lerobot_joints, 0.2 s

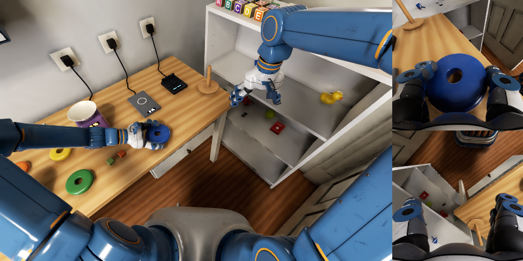R joints -4 18 10 95 -25 72 -68, 485 -182 231, 0 0 -100, 0 100 0, 115, tips 0 -72 116, 15 70 117, -15 70 117. L joints 60 41 33 119 50 36 -64, 462 182 37, 39 -80 -45, -92 -38 -11, 89, tips 0 57 120, 15 -43 122, -17 -66 118. Torso joints 37. Camera 90 -14 616, 57 4 -82, 5 -100 -1
{"right_j1.pos": -3.9, "right_j2.pos": 17.8, "right_j3.pos": 10.0, "right_j4.pos": 95.2, "right_j5.pos": -24.8, "right_j6.pos": 72.5, "right_j7.pos": -68.0, "right_grip.pos": 100, "right_thumb_x.pos": 0.0, "right_thumb_y.pos": -71.6, "right_thumb_z.pos": 115.8, "right_index_x.pos": 15.3, "right_index_y.pos": 70.4, "right_index_z.pos": 117.4, "right_middle_x.pos": -15.3, "right_middle_y.pos": 70.4, "right_middle_z.pos": 117.4, "left_j1.pos": 59.7, "left_j2.pos": 40.6, "left_j3.pos": 32.7, "left_j4.pos": 119.4, "left_j5.pos": 49.6, "left_j6.pos": 35.7, "left_j7.pos": -64.4, "left_grip.pos": 77, "left_thumb_x.pos": 0.0, "left_thumb_y.pos": 56.8, "left_thumb_z.pos": 120.5, "left_index_x.pos": 15.2, "left_index_y.pos": -42.8, "left_index_z.pos": 122.2, "left_middle_x.pos": -16.8, "left_middle_y.pos": -65.9, "left_middle_z.pos": 118.5, "t1.pos": 36.8}

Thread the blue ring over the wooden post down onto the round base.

{"right_j1.pos": -3.9, "right_j2.pos": 17.8, "right_j3.pos": 10.0, "right_j4.pos": 95.3, "right_j5.pos": -24.8, "right_j6.pos": 72.4, "right_j7.pos": -68.0, "right_grip.pos": 100, "right_thumb_x.pos": 0.0, "right_thumb_y.pos": -71.6, "right_thumb_z.pos": 115.8, "right_index_x.pos": 15.3, "right_index_y.pos": 70.4, "right_index_z.pos": 117.4, "right_middle_x.pos": -15.3, "right_middle_y.pos": 70.4, "right_middle_z.pos": 117.4, "left_j1.pos": 58.2, "left_j2.pos": 35.7, "left_j3.pos": 34.1, "left_j4.pos": 120.3, "left_j5.pos": 51.2, "left_j6.pos": 36.7, "left_j7.pos": -60.6, "left_grip.pos": 64, "left_thumb_x.pos": 0.0, "left_thumb_y.pos": 41.0, "left_thumb_z.pos": 120.6, "left_index_x.pos": 15.2, "left_index_y.pos": -42.3, "left_index_z.pos": 121.4, "left_middle_x.pos": -14.3, "left_middle_y.pos": -39.9, "left_middle_z.pos": 121.6, "t1.pos": 37.0}
